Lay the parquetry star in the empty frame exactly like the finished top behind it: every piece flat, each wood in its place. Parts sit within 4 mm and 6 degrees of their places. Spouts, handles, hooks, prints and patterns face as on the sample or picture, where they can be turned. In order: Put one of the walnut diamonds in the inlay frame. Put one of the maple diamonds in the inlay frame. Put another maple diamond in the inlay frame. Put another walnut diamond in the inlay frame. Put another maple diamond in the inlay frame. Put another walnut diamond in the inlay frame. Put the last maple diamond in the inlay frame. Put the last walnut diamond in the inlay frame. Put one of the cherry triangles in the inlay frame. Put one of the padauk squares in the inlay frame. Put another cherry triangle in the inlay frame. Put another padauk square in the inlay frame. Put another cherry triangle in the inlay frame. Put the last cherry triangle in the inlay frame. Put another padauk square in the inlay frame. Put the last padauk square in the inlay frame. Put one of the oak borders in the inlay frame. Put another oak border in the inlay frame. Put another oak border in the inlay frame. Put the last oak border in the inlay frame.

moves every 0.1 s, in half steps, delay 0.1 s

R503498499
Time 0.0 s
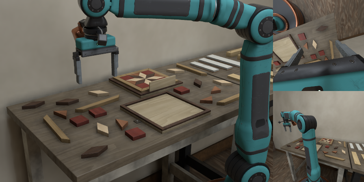C523 R469593494500600500416500446110

B498504500
B492513500
B484526500
B476538500
B471546500
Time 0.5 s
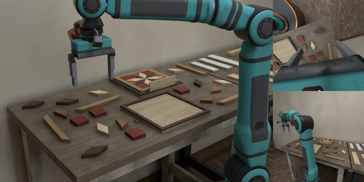C523 R465593486500600500416500446110

B469550499
B469550499
B471546500
B476538500
B483528500
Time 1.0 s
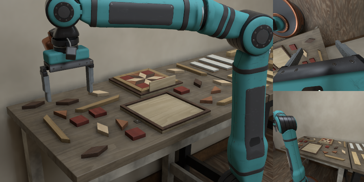C523 R453593462500600500416500446110

B491515500
hold
hold
hold
hold
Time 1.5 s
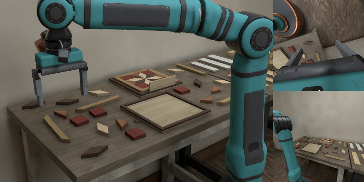C523 R450593454500600500416500446110

hold
hold
R501498503500502500460
R491504525500508500460
R477512552500516500460
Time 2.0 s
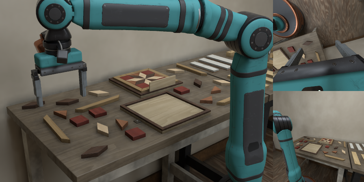C523 R450593454500600500416500446098

R463522585500524500465
R449530610500528500500
R441534626502532501500
R439538634502532501500
R438538636502534501500
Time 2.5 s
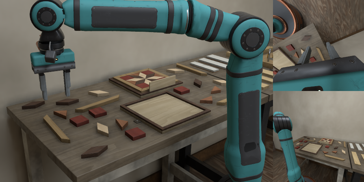C523 R441598472501600500408500461052

R437538637502534501500
R437540637502534501500
R437540637502532501500
R437542637502532501500
R437542637502534501500
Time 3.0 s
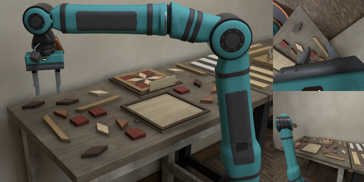C523 R428606498500600500402500482052

R437544637502534501500
R437544637502534501500
R438546636502532501500
R438546636500532500500
R439548634500532500500
